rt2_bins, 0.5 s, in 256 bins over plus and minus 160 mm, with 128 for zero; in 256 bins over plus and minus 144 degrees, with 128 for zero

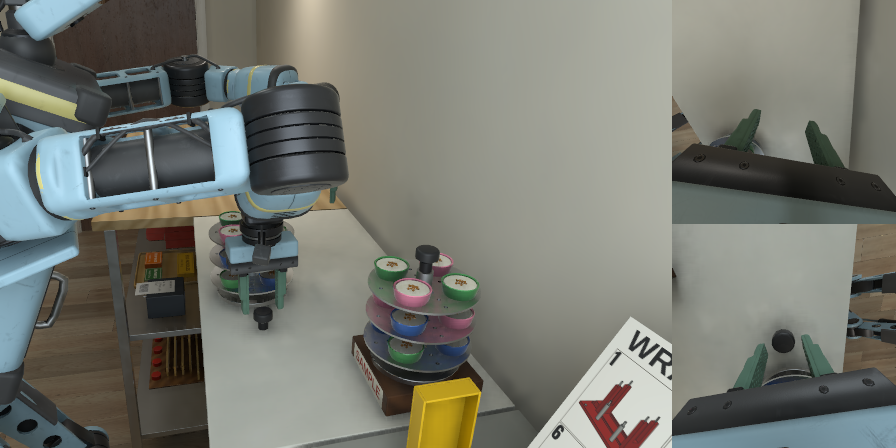R 388 -151 49, 1 1 -100, -99 10 -1, 48. L 600 97 139, 0 -1 -100, 82 -57 0, 63. Camera 139 -879 507, 43 82 -37, 89 -45 5

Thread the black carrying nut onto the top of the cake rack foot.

0 128 127 113 128 128 128 143 128 128 128 128 128 128 108
